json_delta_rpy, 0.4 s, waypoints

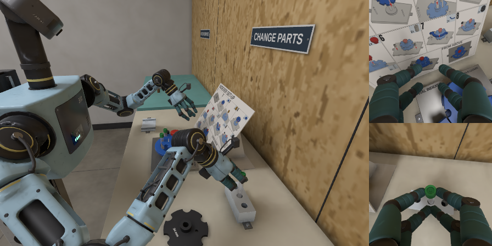R 595 -157 969, 69 9 -72, 13 -99 0, 14, tips 18 -15 131, 19 15 130, -19 6 131, -19 -5 131. L 522 251 1016, 59 -25 -77, -39 -92 0, 27, tips 19 21 131, 19 -22 131, -19 -21 131, -19 22 131. Base. Camera 384 -578 1378, 11 89 -44, 99 -13 -1

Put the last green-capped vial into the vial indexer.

{"right": {"position": {"x": 0.1, "y": 0.5, "z": 25.8}, "grip": 0.00, "thumb": {"thumb_x": 0.0, "thumb_y": 11.9, "thumb_z": -4.3}, "index": {"index_x": 0.0, "index_y": -17.8, "index_z": -8.3}, "middle": {"middle_x": 0.0, "middle_y": -18.8, "middle_z": -10.7}, "ring": {"ring_x": 0.0, "ring_y": 19.4, "ring_z": -11.0}}, "left": {"position": {"x": 0.0, "y": 0.1, "z": -0.1}, "middle": {"middle_x": 0.0, "middle_y": 0.5, "middle_z": 0.0}, "ring": {"ring_x": 0.0, "ring_y": -0.7, "ring_z": 0.0}}, "base": {"forward": 0.1, "left": 0.1, "turn_left": 0.0}}
